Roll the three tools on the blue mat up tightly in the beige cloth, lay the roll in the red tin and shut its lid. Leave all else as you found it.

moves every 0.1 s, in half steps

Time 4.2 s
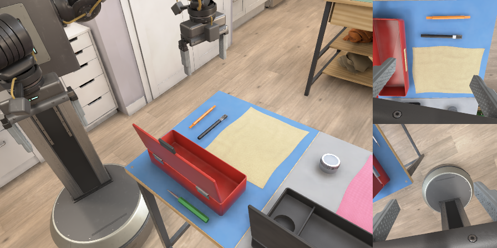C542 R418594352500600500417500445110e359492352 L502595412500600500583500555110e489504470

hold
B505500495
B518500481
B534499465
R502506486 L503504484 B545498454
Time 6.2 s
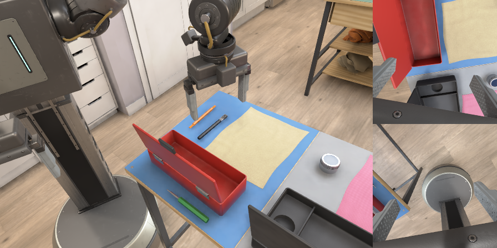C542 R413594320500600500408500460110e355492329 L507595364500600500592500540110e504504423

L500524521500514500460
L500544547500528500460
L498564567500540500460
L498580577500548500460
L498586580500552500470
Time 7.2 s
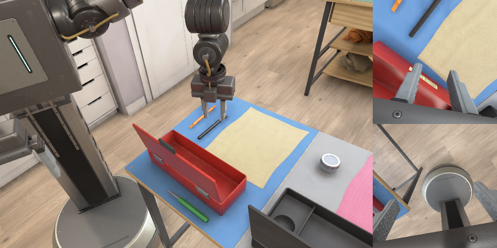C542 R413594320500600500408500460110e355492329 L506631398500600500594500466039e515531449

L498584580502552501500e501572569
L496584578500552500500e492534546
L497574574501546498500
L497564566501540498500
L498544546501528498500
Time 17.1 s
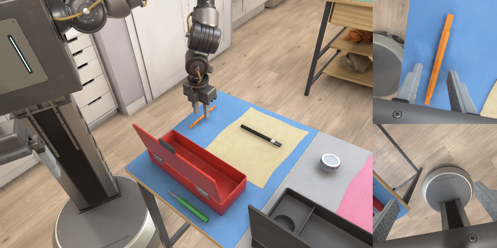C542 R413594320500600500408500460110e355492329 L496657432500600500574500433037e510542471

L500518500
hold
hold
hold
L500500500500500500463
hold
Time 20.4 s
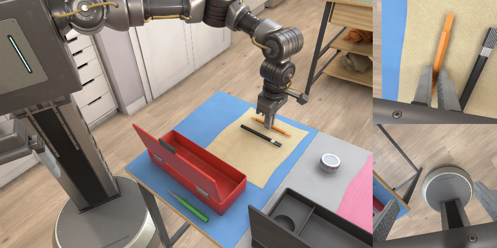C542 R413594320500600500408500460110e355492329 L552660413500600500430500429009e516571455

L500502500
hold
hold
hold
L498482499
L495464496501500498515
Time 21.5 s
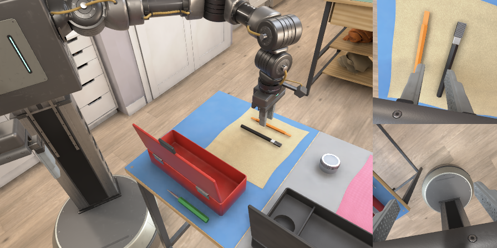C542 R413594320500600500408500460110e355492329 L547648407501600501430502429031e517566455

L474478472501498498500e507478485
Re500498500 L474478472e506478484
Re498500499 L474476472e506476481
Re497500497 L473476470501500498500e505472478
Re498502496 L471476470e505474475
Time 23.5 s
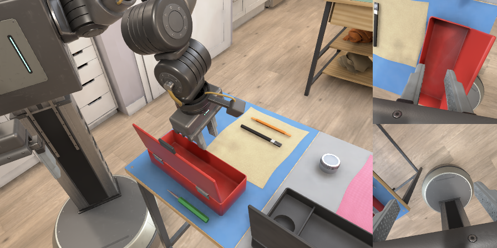C542 R413595320500600500408500460110e355492329 L497608352515597517434523429031e502515393

L429478432512500489500e411464395
L431502433512500489500e406482394
L435522437512500489500e411504398
L446544446511500491500
L458560457506500492500
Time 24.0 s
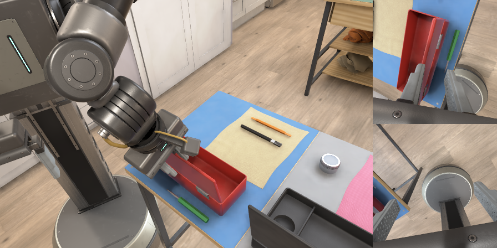C542 R413594319500600500408500460110e355492329 L481609336525593527437537432031e481513367

L475580474504500495500
L489592488
L498598499
L505594504
L509586508
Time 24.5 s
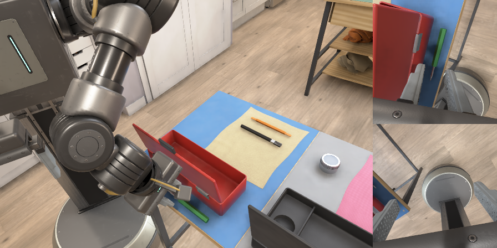C542 R413594320500600500408500460110e355492329 L478632332526592529438539432031e478529356

L514578514
L516568519
L516554519
L511536512
L506518505
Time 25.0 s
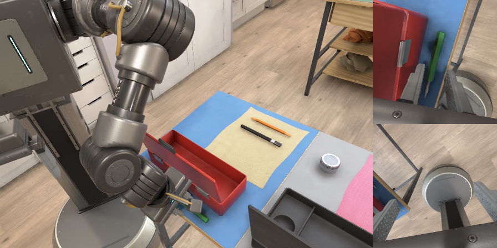C542 R413594320500600500408500460110e355492329 L482647336526592529438539432031e482541356

L502506501
hold
hold
hold
L503512505e512520505
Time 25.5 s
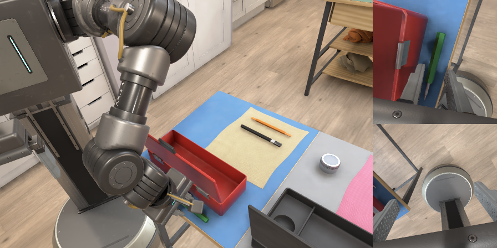C542 R413594320500600500408500460110e355492329 L482648336526592529438539432031e482541356

L505524512e519532508
L509534518e521538510
L510536516e515530507
L510532513
L509528511
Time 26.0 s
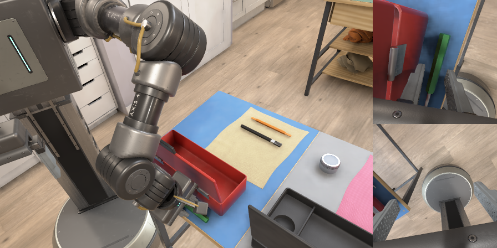C542 R413595320500600500408500460110e355492329 L484656340526592529438539432031e486549357

L506518505
L503512503500500500491
L502508501
L499506502500502500486
L499508502
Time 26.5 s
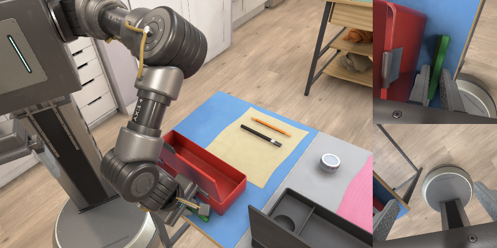C542 R413594320500600500408500460110e355492329 L485659340527592529437539433016e486551358

L500506500500500500500
hold
L500504500500500500484
hold
hold
hold
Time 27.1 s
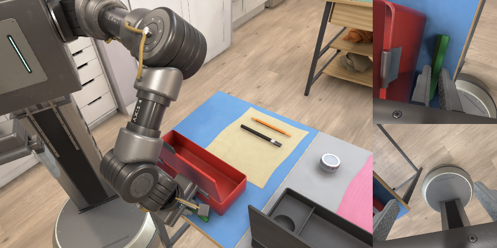C542 R413594320500600500408500460110e355492329 L485659340527592529437539433013e486552357

hold
hold
L497490497
L494474492
L489452488
L486434488
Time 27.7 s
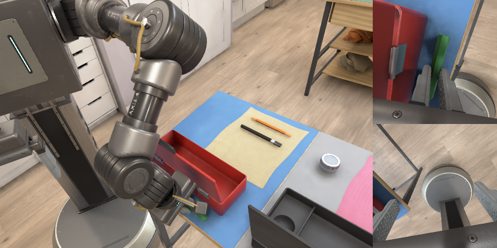C542 R413595319500600500408500460110e355492329 L483653339527592529437539433013e486548358

L485416487
L486404486e491428508
L489396488e493422515
L492388491497498503500e495414525
L494386495496498505500e493402533
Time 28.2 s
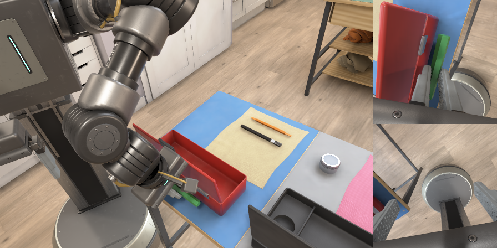C542 R413595319500600500408500460110e355492329 L481631336526593528437538432013e484531361

L497384500495500506500e493402542
L502390504494500508500e503414552
L511400512492502509500
L531422529490502512500
L548446546487504515500
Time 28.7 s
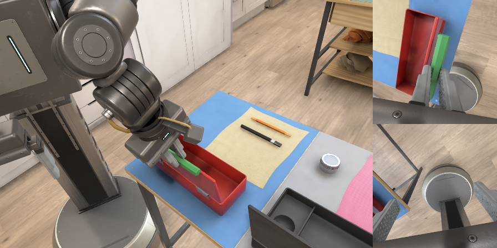C542 R413594319500600500408500460110e355492329 L484604339518596520434527430013e487511375

L562472560486504517500
L569492570484502515500
L571518571486502514500
L571536571487500512500
L571546571489500509500
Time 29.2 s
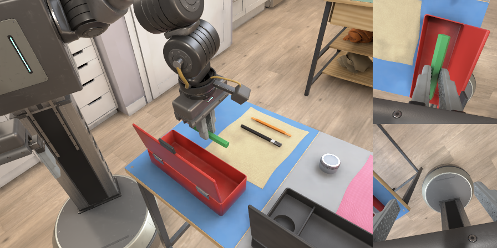C542 R413594320500600500408500460110e355492329 L501606356506600507430509429013e507515405

L573550572491500508500
L573552572492500509500
L573554572494500508500
L572558569495500503500
L572564567496500502500e522574576
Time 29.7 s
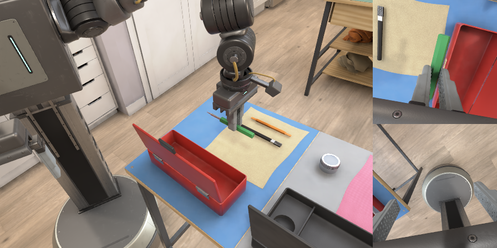C542 R413594320500600500408500460110e355492329 L519620374500600501430500429013e516531430

L572566564e517574564
L573566565e510568559
L573566565e505562549
L572566567e502560547
L572566567e500554540
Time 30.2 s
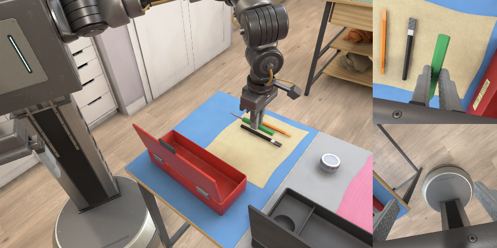C542 R413594320500600500408500460110e355492329 L535635389499600500430500429013e519548444

L571564565e498544530
L566564559e500538518
L558560549e501528511
L540554534e503522500
L521546518e501516496
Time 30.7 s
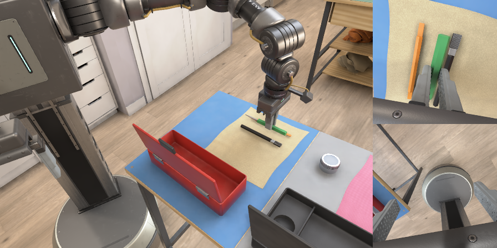C542 R413594320500600500408500460110e355492329 L551652403500600500430500429013e519556448

L508538506e502516491
L502532501e498514493
L498522499
L498514499500500500510
L500504500500500500508
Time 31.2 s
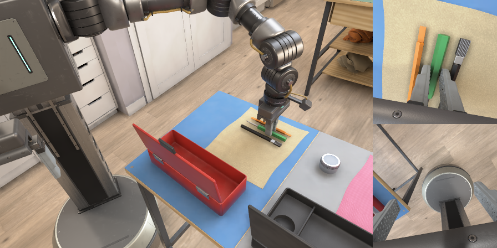C542 R413594320500600500408500460110e355492329 L551658404500600500430500429022e519559446

hold
hold
hold
hold
L502484501
L503468505500500500505
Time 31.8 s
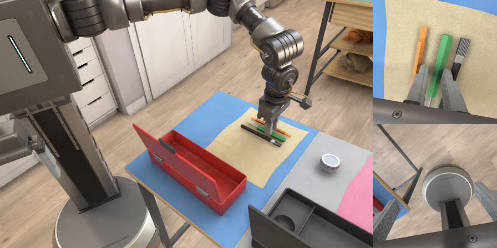C542 R413595320500600500408500460110e355492329 L551656404500600500430500429021e519559447

L515462523
L528468542
L540480558
L545492562
L535498548
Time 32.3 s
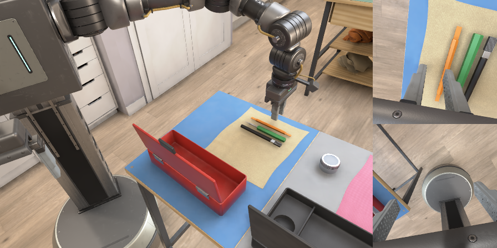C542 R413594320500600500408500460110e355492329 L558651415500600500430500429026e518558453

L519500530
L508500512
hold
hold
hold
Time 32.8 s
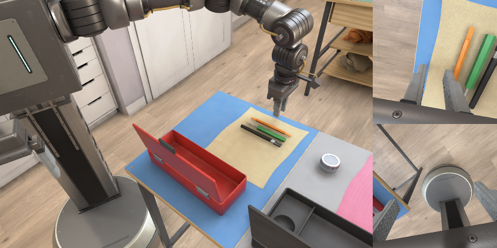C542 R413594320500600500408500460110e355492329 L561651418500600500430500429026e517558453

L500510500
L500522500
L500534500
L499536502
L499534502
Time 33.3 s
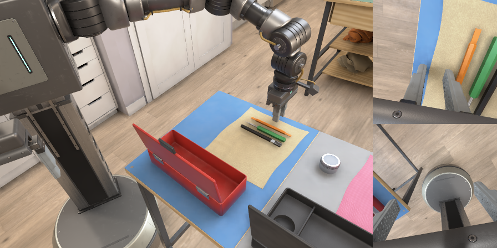C542 R413594320500600500408500460110e355492329 L561658419500600501430500429026e518560451

L500526500
L500516500
L500508500
hold
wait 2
L500504500500500500474
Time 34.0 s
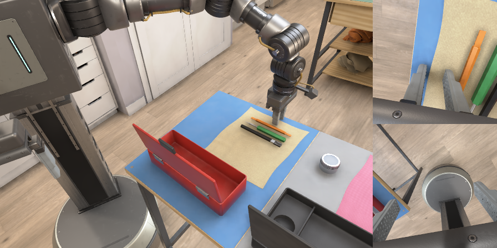C542 R413594320500600500408500460110e355492329 L561660418500600500430500429026e518561450

hold
hold
hold
L502504504
hold
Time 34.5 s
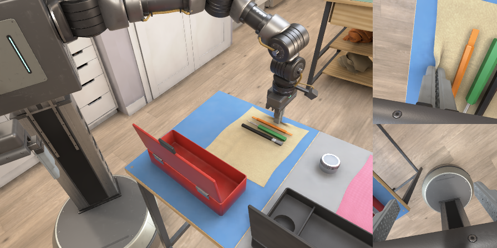C542 R413594319500600500408500460110e355492329 L561660418499600500430499429002e518561450

hold
hold
L496496499504500495500
L488488490508500494500
L478480479511500491500
L472474471512500489500
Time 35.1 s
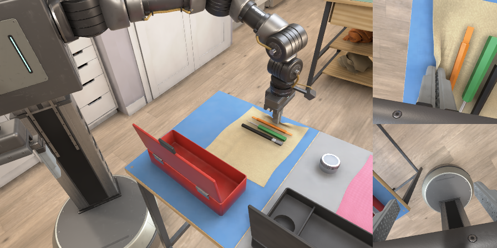C542 R413594320500600500408500460110e355492329 L559659416503600504430505429002e518560451

L468474467514500486500
L464478465516500485500
L463486463517502483500
L463494463516500485500
L463502463514500486500
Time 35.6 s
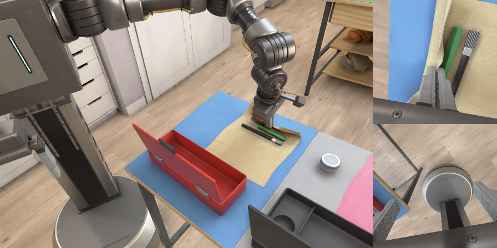C542 R413594320500600500408500460110e355492329 L551654408515598515431522431002e519559445

L463504466512500489500
L465506467509500492500
L469508471506500492500
L477508478505500494500
L483504486503500497516
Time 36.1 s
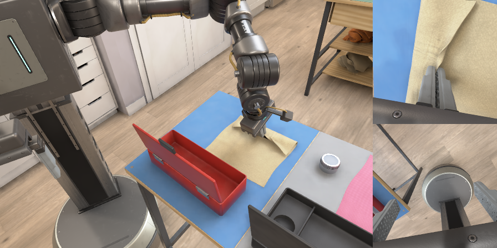C542 R413594320500600500408500460110e355492329 L543656400524594524434534433002e520559434

L492502494
hold
hold
hold
hold
L488494487495500506500
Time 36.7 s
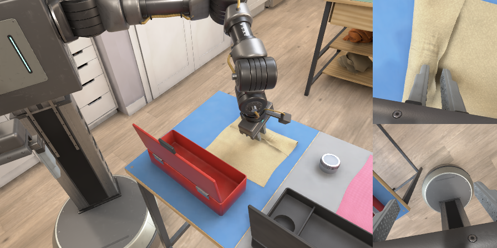C542 R413594320500600500408500460110e355492329 L542656399524594524434534433018e520559432

L471488473488500514508
L449484452482500519500
L435484437480500520500e503486497
L423486424480500520500
L421486420482500519500
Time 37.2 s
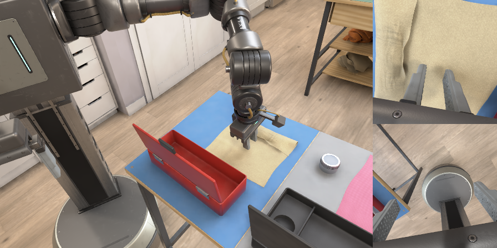C542 R413594320500600500408500460110e355492329 L530653386511599511430515430026e520557432

L424488425484500515500
L434490436486500514500
L452494454491500511500
L472496474495500506500
L488498490497500503500
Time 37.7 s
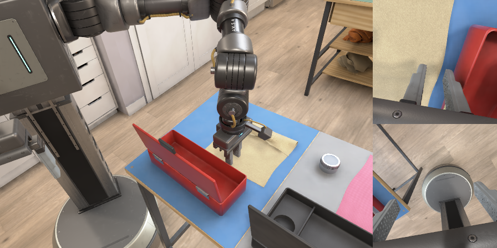C542 R413594320500600500408500460110e355492329 L516651373501600501430502429026e520557427

hold
L500500500
hold
hold
L500512500
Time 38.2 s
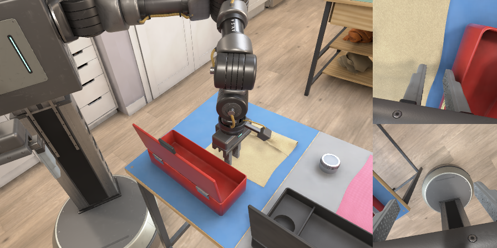C542 R413594320500600500408500460110e355492329 L515651372500600500430500429026e520557427

L500524500
L500534500
L498536499
L500534500
L500528500
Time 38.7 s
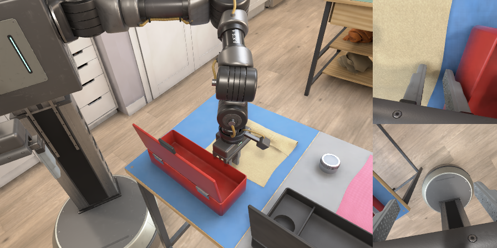C542 R413594320500600500408500460110e355492329 L515659372500600501430500429026e520561425

L500518500
hold
L499506502
L499506502500500500474
hold
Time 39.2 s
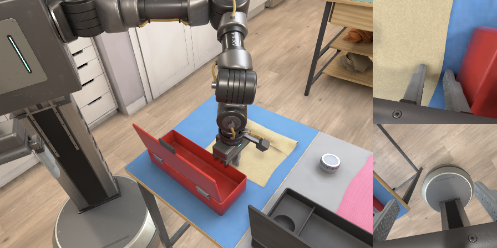C542 R413594320500600500408500460110e355492329 L515661372501600500430501429026e520562424

hold
hold
hold
hold
hold
hold
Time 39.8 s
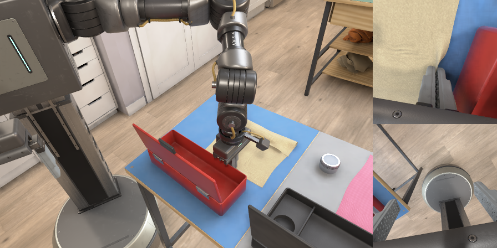C542 R413594320500600500408500460110e355492329 L516661373501600501430502429002e520561424

L498490499495500506500
L505476504491500511500
L515458516488500514500
L523448525486500514500
L536448535486500514500
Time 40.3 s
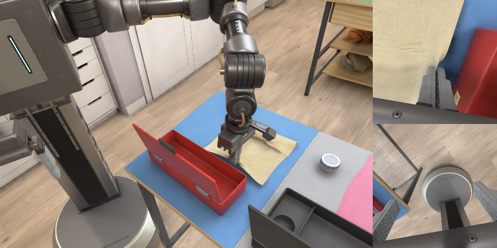C542 R413594319500600500408500460110e355492329 L518654375493600493430491429002e520559435

L546456547484500515500
L557466556487500515500
L565474563488500514500
L569482567489500509500
L571488571491500508500
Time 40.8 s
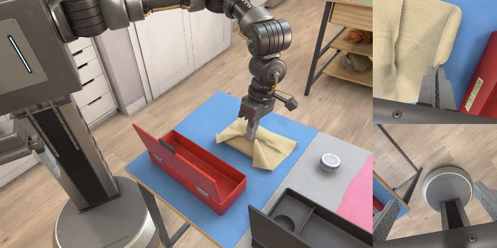C542 R413594320500600500408500460110e355492329 L531646387482597483432475431002e518558453

L571494571494500508500
L573496572494500508500
L572504569495500506500
L573510572496500505500
L569520570497500503500
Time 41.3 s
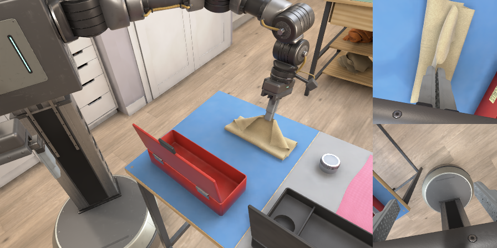C542 R413594320500600500408500460110e355492329 L550645407476594476434466433002e517559454

L569526570497500503500e511508441
L563532562e511516425
L560530556498500499500e511532420
L549532547
L536530535
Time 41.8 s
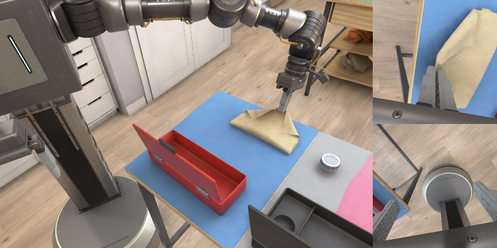C542 R413594319500600500408500460110e355492329 L565653422474593474434464434002e520566437

L523520522
L511512512500500500518
hold
hold
hold
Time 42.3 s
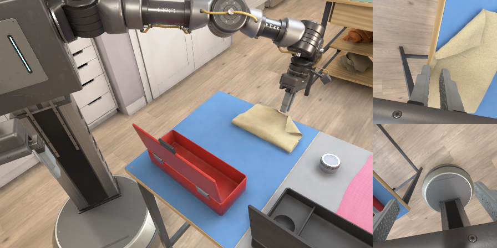C542 R413594320500600500408500460110e355492329 L568656425474593475434464434020e519571433

hold
hold
hold
L501484498506498492500
L495472496514498486540
L477468483519500484500
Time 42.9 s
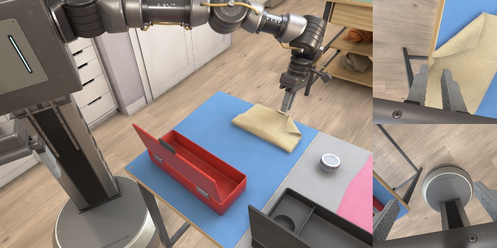C542 R413595319500600500408500460110e355492329 L568654425479595478433470432020e520567436

L463470469519502484500
L455472454518502481500
L441480437517502480500
L429488426516502482500
L427492425516500485500
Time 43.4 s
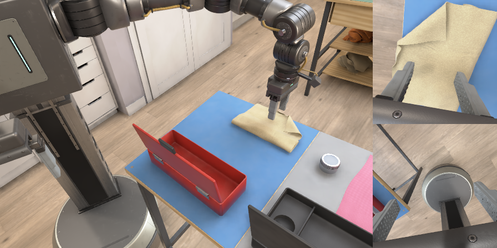C542 R413594320500600500408500460110e355492329 L556648412494600494430491429060e517559454

L440494438513500488500
L460496461508500494500
L477498481503500497500
hold
hold
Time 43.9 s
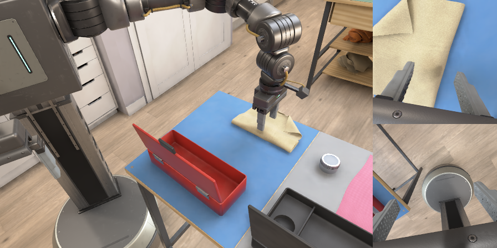C542 R413594319500600500408500460110e355492329 L547647403500600500430500429060e518559452

L500500500
hold
hold
hold
L499516502500500500503
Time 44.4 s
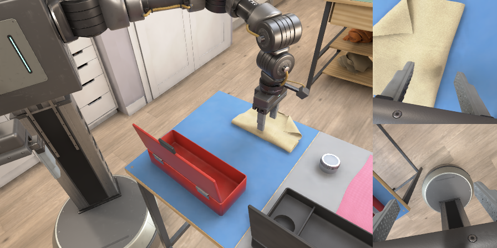C542 R413594320500600500408500460110e355492329 L547647403500600500430500429060e518559452

L499532502
L499544502
L500544500
L498544499
L498538499
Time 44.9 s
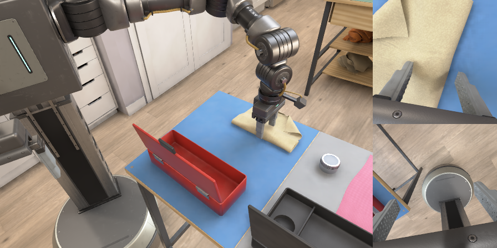C542 R413594320500600500408500460110e355492329 L547656403500600500430500429063e518561450

L499528502
L500516503500500500488
L503506503
L508504506500500500479
L509504508
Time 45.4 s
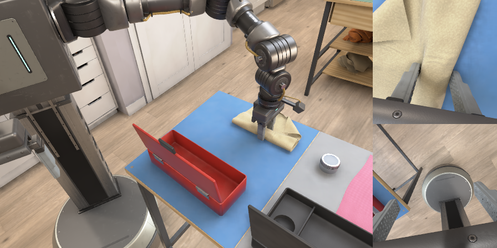C542 R413594320500600500408500460110e355492329 L548660404500600500430501429040e518562449

L509504508499502502490
L509506511
L511506509500500500490
L511506512500500500490
L512506510500500500490
